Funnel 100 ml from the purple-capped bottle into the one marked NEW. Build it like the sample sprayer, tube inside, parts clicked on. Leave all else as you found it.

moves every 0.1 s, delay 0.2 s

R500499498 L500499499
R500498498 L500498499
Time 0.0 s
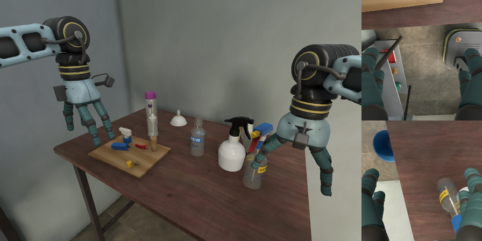C525 R558566323500600500419500558112t519434631i519566631m481566631r481434631e569525248 L440554347501600500581499442111t519566631i519434631m481434631r481566631e406517281 E536524

R500495498e499496501 L500495498e500496501
R500490499e499491501 L500490498e500490501
R500484499e500485501 L500483498e500484501
R500478499e500479501 L500477498e500478501
R501473498e499474501 L501472499e501473501
R501467498e497472501 L501467499e502470501
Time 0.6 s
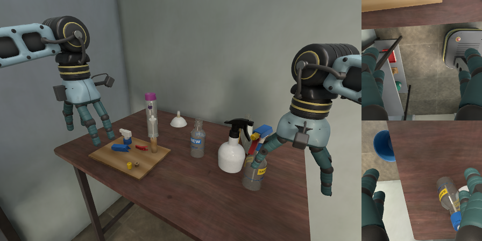C525 R558566323500600500419500558112t519434631i519566631m481566631r481434631e569525248 L440554347501600500581499442111t519566631i519434631m481434631r481566631e406517281 E536524

R500464498e496472502 L500464499e503469502
R500466498e497473502 L500466498e502470501
R500469499e498473502 L500468498e501471501
R500471499e499472501 L500471499e500471501
R500469499e498471501 L501469499e500470501
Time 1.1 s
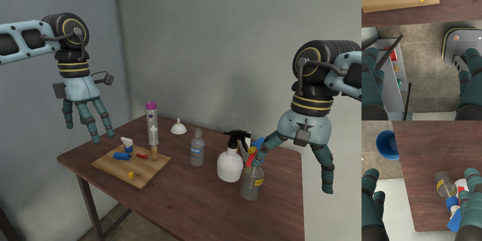C525 R558564323500600500419500558112t519434631i519566631m481566631r481434631e568525248 L440552347501600500581499442111t519566631i519434631m481434631r481566631e407517281 E536524

R500468498e499470501 L501468499e500470501
R500468498e499470501 L501468498e501470501
R500470498e500471500 L500470498e500471501
R500471498e499471501 L500470498e500471501
R501470498e499472501 L500470499e500471501
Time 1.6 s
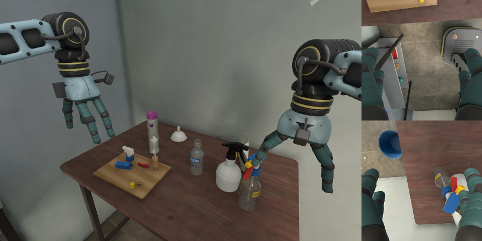C525 R558564323500600500419500558112t519434631i519566631m481566631r481434631e568525248 L440552347501600500581499442111t519566631i519434631m481434631r481566631e407517281 E536524

R501471498e499472501 L500470499e501471501
R500470498e499473501 L500470498e501471501
R500472498e500473501 L500472498e500472501
R500472498e499473501 L500471498e500472501
R500472498e499473501 L500472498e500472501
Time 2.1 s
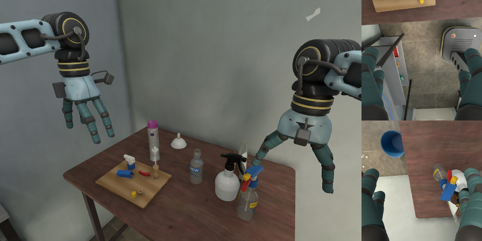C525 R558564323500600500419500558112t519434631i519566631m481566631r481434631e568525248 L440552347501600500581499442111t519566631i519434631m481434631r481566631e407517281 E536524

R500472498e499473501 L501471498e500472501
R500471498e499473501 L501471498e501472501
R500472498e499473501 L501472499e500472501
R501471498e499473501 L500471499e500472501
R501471498e499473501 L500470499e500471501
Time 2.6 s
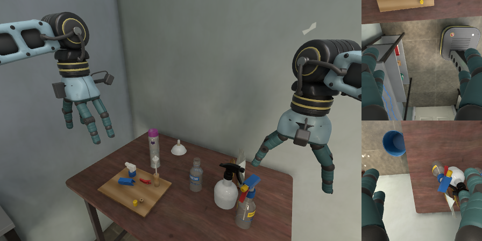C525 R558564323500600500419500558112t519434631i519566631m481566631r481434631e568525248 L440552347501600500581499442111t519566631i519434631m481434631r481566631e407517281 E536524

R500471498e499472501 L500470498e500471501
R500473498e500472501 L500472498e500471501
R500476498e502472500 L500476498e498473500
R500482498e502478500 L500482498e499478501
R500488498e501486501 L500488498e499486501
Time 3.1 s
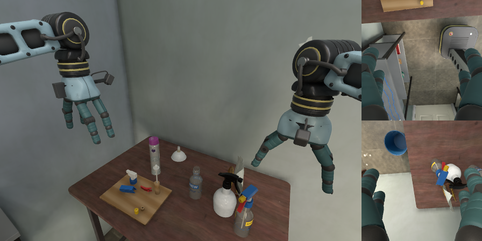C525 R558564323500600500419500558112t519434631i519566631m481566631r481434631e568525248 L440552347501600500581499442111t519566631i519434631m481434631r481566631e407517281 E536524

hold
hold
hold
hold
B501502502
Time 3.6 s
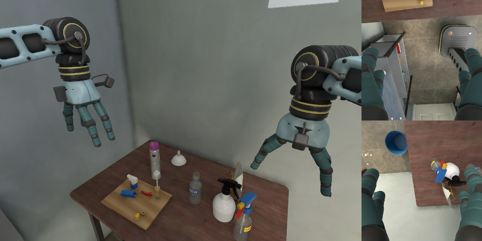C525 R558566323500600500419500558112t519434631i519566631m481566631r481434631e569525248 L440554347501600500581499442111t519566631i519434631m481434631r481566631e406517280 E536524

B505509509
L500499499 B511521520
B518533531
R496501505 B523543540
B527550547
B529555552
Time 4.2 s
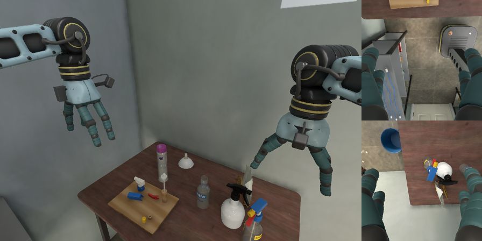C524 R558566323500600500419499558112t519434631i519566631m481566631r481434631e567526251 L440553348500600500581500442111t519566631i519434631m481434631r481566631e405518283 E536524

B529557554
B529556553
B527553549
B524546544
B520538536
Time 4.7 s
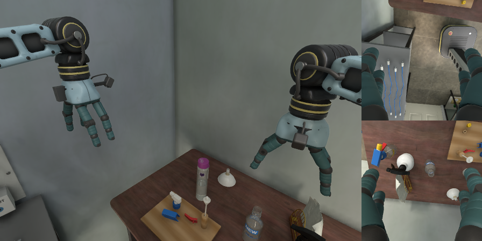C525 R558566323500600499419500558112t519434631i519566631m481566631r481434631e568525247 L440554347501600500581499442111t519566631i519434631m481434631r481566631e406517280 E536524

B515527526
B509516515
B505505506
B509498502
B519495503
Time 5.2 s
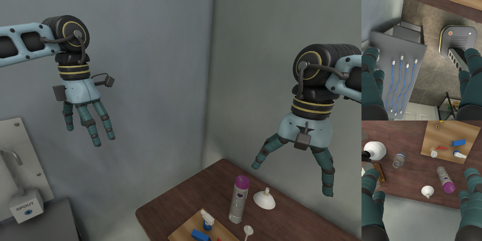C525 R559566322500600499419501558112t519434631i519566631m481566631r481434631e571525245 L441554346501600499581499442111t519566631i519434631m481434631r481566631e407517278 E536524

B531493505
B541492507
B548490508
B552490509
B554489510
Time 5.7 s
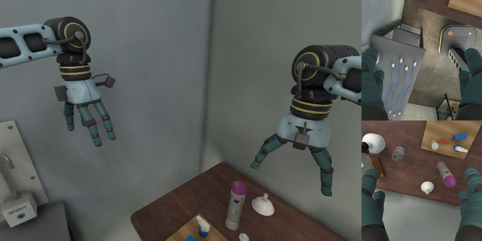C524 R559566323500600500419500558112t519434631i519566631m481566631r481434631e569526249 L440554347501600500581499442111t519566631i519434631m481434631r481566631e407517282 E536524

B553490510
B550490509
B544491507
B536492506
B526495505
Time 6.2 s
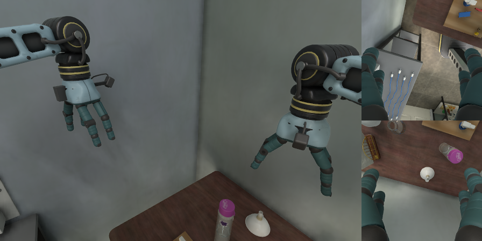C525 R558566323500600500419500558112t519434631i519566631m481566631r481434631e568525248 L440554347500600500581499442111t519566631i519434631m481434631r481566631e406517280 E536524

B515497503
hold
hold
hold
hold
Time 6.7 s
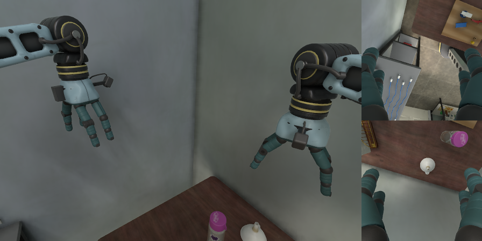C525 R557566322500600500419500558112t519434631i519566631m481566631r481434631e568525247 L439554346501600500581499442111t519566631i519434631m481434631r481566631e405517279 E536524

hold
hold
hold
hold
E499501
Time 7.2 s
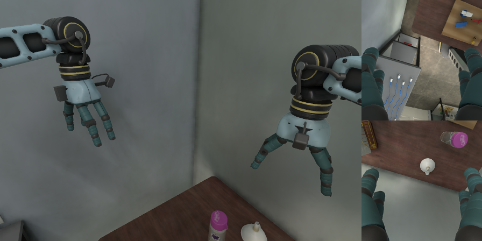C525 R558566323500600499419500558112t519434631i519566631m481566631r481434631e569526248 L440554347500600500581499442111t519566631i519434631m481434631r481566631e406517280 E536524

E489517
E471545
E449579
E434604
E430610
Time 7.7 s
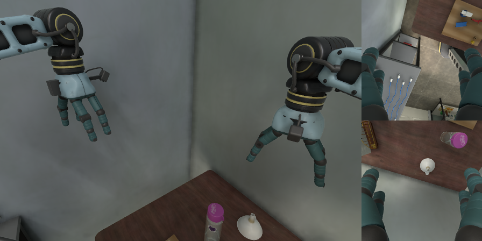C528 R555564325500600500417500555112t519434631i519566631m481566631r481434631e568524251 L436552345501600500583499445111t519566631i519434631m481434631r481566631e404516277 E534527

E440594
R501500498 E460561
hold
hold
hold
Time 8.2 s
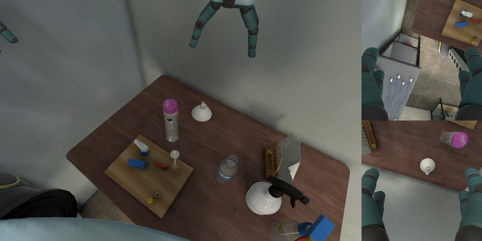C556 R521553342500600500404500527112t519434631i519566631m481566631r481434631e557513275 L402541324501600500596499473111t519566631i519434631m481434631r481566631e393505250 E516556

hold
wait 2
R508501494
R517503488500501501500
R533506478501502502500
R547509468501503503500
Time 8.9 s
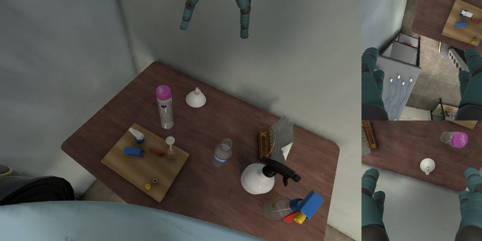C558 R518553343500600500403500524112t519434631i519566631m481566631r481434631e556512277 L399540321501600500597499476111t519566631i519434631m481434631r481566631e392504247 E514558

R561511459502504504500
R569514452502505505500
R574515449501505506500
R575516447501506506500
R576516448501506506500e571515438
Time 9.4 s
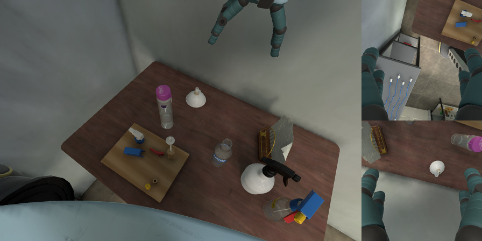C558 R536556332497600502404496528112t519434631i519566631m481566631r481434631e581505267 L399540321501600500597499476111t519566631i519434631m481434631r481566631e392504247 E514558

R577517448501506506500e565524434
R576517447501506506500e562539434
R575517449501505505500e555551437
R566515455500504504500e544556446
R554512464499503503500e530549458
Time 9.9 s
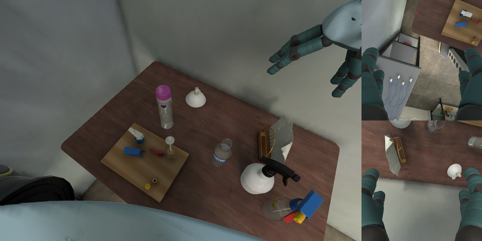C558 R565563312488599506407486535112t519434631i519566631m481566631r481434631e611511242 L399540322501600500597499476111t519566631i519434631m481434631r481566631e392504247 E514558

R535508476499502501500
hold
R507501495
hold
hold
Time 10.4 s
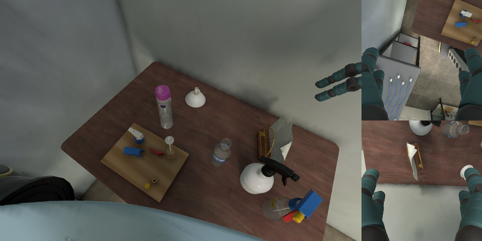C558 R585567299483598508410481539112t519434631i519566631m481566631r481434631e623529226 L399540322501600500597499476111t519566631i519434631m481434631r481566631e391504248 E514558

hold
hold
hold
R501499498
hold
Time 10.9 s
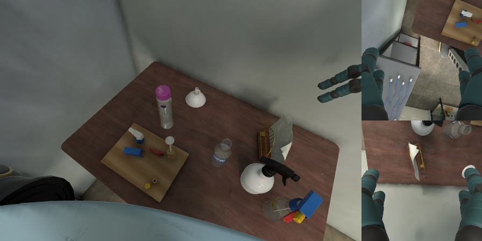C558 R585567299484598507410482539112t519434631i519566631m481566631r481434631e623529225 L399540322501600500597499476111t519566631i519434631m481434631r481566631e392504248 E514558

hold
R500499498
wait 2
L500501499500499499500
L502506500499496496500
L505516502498490489500
L510529505495482480500
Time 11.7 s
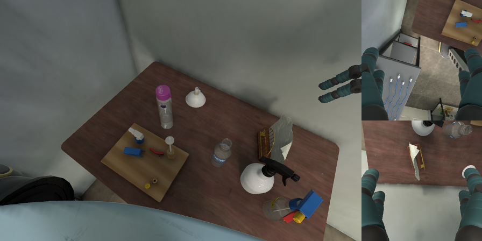C558 R586567298484598507410482539112t519434631i519566631m481566631r481434631e623529225 L399540322501600500597499476111t519566631i519434631m481434631r481566631e392504248 E514558

L516542508491472470500
L523553512485462462500
L532560515476452454500
L540564519464444449500e475548522
L546567524450438445500e476558526
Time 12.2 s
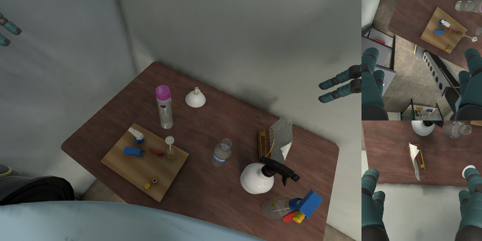C558 R586567298484598507410482539112t519434631i519566631m481566631r481434631e623529225 L404552324530595496595471504111t519566631i519434631m481434631r481566631e386511251 E514558

L550573530436435443500e478569530
L554583534429442446500e484579533
L562592534438458456500e493583539
L575596529466482474500e505586546
L590592523504507494500e519579553
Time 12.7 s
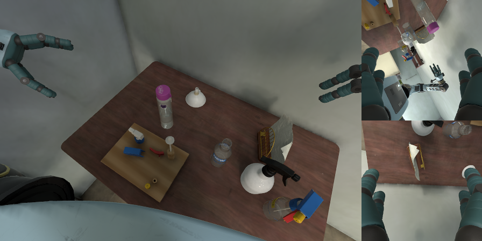C558 R586567298484598507410482539112t519434631i519566631m481566631r481434631e623529225 L423579334590544499521459589111t519566631i519434631m481434631r481566631e378534261 E514558

L602580520542528509500e533569560
L609563523571543517500e546553566
L610546530588552520500e557536570
L607529537595557519500e564519567
L602512541595559518500e569506563
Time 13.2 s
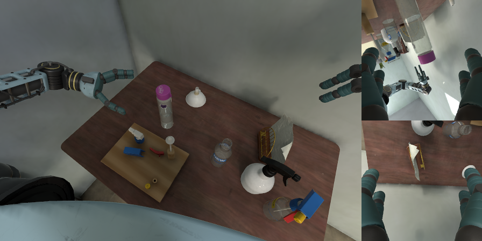C558 R586567298484598507410483539112t519434631i519566631m481566631r481434631e623529225 L457613345595531491523454586111t519566631i519434631m481434631r481566631e385564282 E514558

L595497544591559518500e569494554
L586484543585556517500e566484546
L577474541577552516500
L566469536567546515500
L554468530555538514500
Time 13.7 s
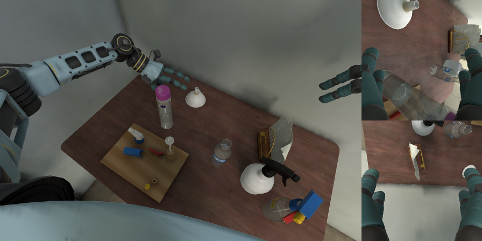C558 R585567298484598507410483539112t519434631i519566631m481566631r481434631e623529224 L496620360571570488560431459111t519566631i519434631m481434631r481566631e411568306 E514558

L541471522543529511500
L527478515530519508500
L515486508518511505500
hold
hold
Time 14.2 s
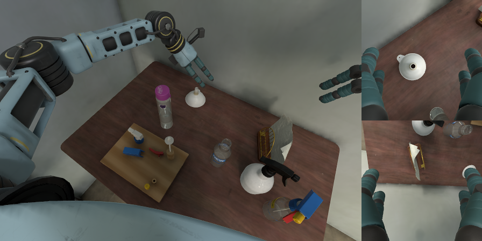C558 R585567298484598507410482539112t519434631i519566631m481566631r481434631e622529225 L517610372556582511530493405111t519566631i519434631m481434631r481566631e428560315 E514558

hold
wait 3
L498498499
L498498498
hold
hold
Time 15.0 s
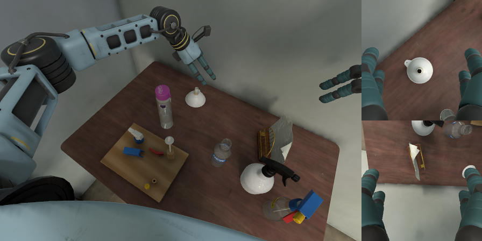C558 R585567298484598507410482539112t519434631i519566631m481566631r481434631e623529225 L519609373555582515526500403111t519566631i519434631m481434631r481566631e429559315 E514558

hold
L500508498495495505500t500497500i500504500m500504500r500496500
L500517497490490511500t500488500i500512500m500512500r500488500
L498526495484482520500t500488500i500512500m500512500r500488500
L494530493482476527500t500489500i500511500m500511500r500489500
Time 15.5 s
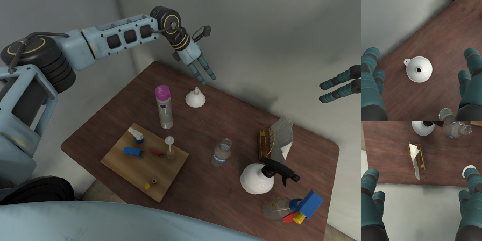C558 R585567298484598507410482539112t519434631i519566631m481566631r481434631e623529225 L519609373553584514528499404111t519564631i519436631m481436631r481564631e429559315 E514558

L489531491481471532500t500489500i500511500m500511500r500489500
L486531490483469533500t500489500i500511500m500511500r500489500
L486532491488474528500t500489500i500511500m500511500r500489500
L488532493493481521500t500489500i500511500m500511500r500489500
L492524495496489513500t500489500i500511500m500511500r500489500
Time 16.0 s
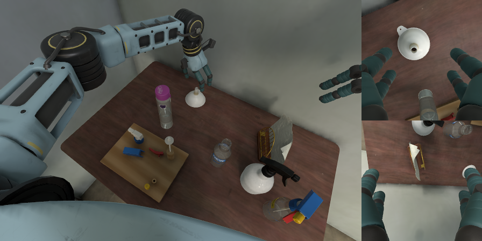C558 R585567298484598507410482539112t519434631i519566631m481566631r481434631e622529225 L515622370516599503561493421074t519545631i519454631m481454631r481546631e447557317 E514558

Lt500489500i500511500m500511500r500489500
Lt500488500i500512500m500512500r500488500
Lt500495500i500512500m500512500r500488500
Lt500494500i500506500m500506500r500494500
Lt500498499
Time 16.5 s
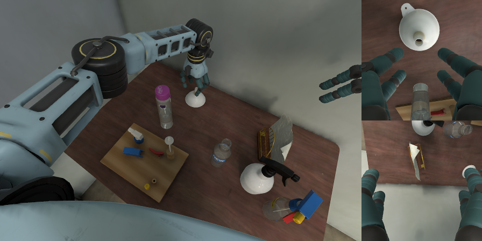C558 R585567298484598507410482539112t519434631i519566631m481566631r481434631e622529224 L512630369501600499571499430041t519528632i519470632m481470632r481530632e459560314 E514558

L499502499t500491498i500510497m500510497r500490497
L499508501t500498499i500504499m500504499r500496499
L499516503t500500501i500501500m500501500r500499500
L499522503t500502501i500498501m500498501
L499523501501501500500
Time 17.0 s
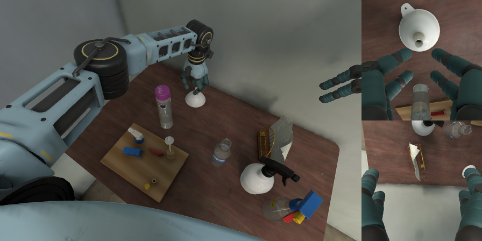C558 R585567298484598507410482539112t519434631i519566631m481566631r481434631e623529225 L512631369500600499571499430026t519521630i519479630m481479630r481521630e460560314 E514558

L499519499
L498514498
hold
hold
hold
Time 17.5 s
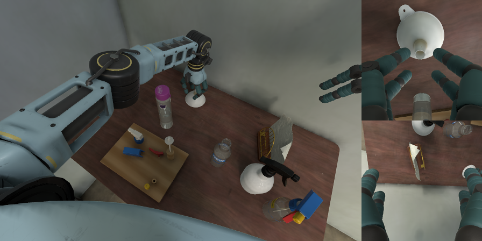C558 R585567298484598507410482539112t519434631i519566631m481566631r481434631e622529225 L512639370500600500570500429029t519523631i519477631m481477631r481523631e465565311 E514558

Lt500495500i500505500m500505500r500495500
hold
Lt500495500i500505500m500505500r500495500
Lt500495500i500505500m500505500r500495500
Lt500495500i500505500m500505500r500495500
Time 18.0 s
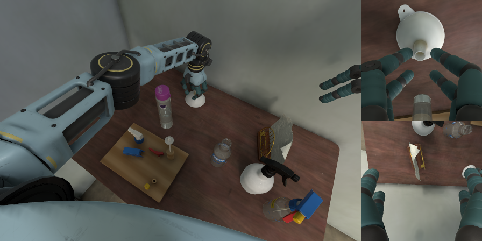C558 R585567298484598507410482539112t519434631i519566631m481566631r481434631e622529225 L512639370500600500570500429021t519519631i519481631m481481631r481519631e466565311 E514558

Lt500495500i500505500m500505500r500495500
Lt500495500i500505500m500505500r500495500
Lt500500499i500501500m500505500r500495500
Lt500500499i500500499m500505500r500495500
Lm500505500r500495500
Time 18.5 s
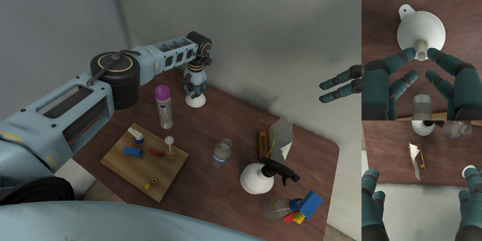C558 R585567298484598507410482539112t519434631i519566631m481566631r481434631e622529225 L512639370500600500570500429012t519513632i519485632m481488631r481513631e466565311 E514558

Lm500505500r500495500
Li500502500m500501500r500499500
Lt500496499i500507498m500505498r500495498
Lt500495498i500509497m500506496r500494496
Lm500507496r500493496
Lt500495498i500508497m500506497r500494497
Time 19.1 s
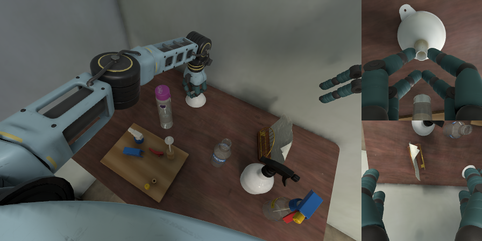C558 R585567298484598507410482539112t519434631i519566631m481566631r481434631e622529225 L512639370500600500570500429011t519513631i519486631m481493631r481507631e466565311 E514558

hold
Li500509497m500507497r500493497
hold
Lt500495498
Lt500494498i500509497
Lm500508497r500492497
Li500510496
hold
Lt500494498i500511496m500509496r500491496
hold
Lt500493498
Li500511496
Lm500510495r500490495
Rt500502500i500498500m500498500r500502500 L498499498t500493497i500512495
R494501507501500503500t500510500i500490500m500490500r500510500 L498489498t500492497i500513495m500511495r500489495
